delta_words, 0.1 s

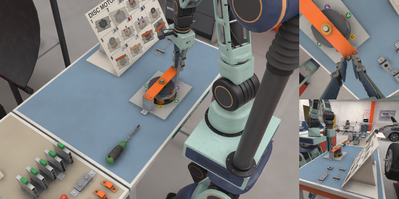R 129 942 1034, 0 100 0, -48 0 88, 17. Base. Camera 1039, 1 75 67, 100 -1 0

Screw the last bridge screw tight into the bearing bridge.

R right 0 tipaway 0 close 16 B500500500
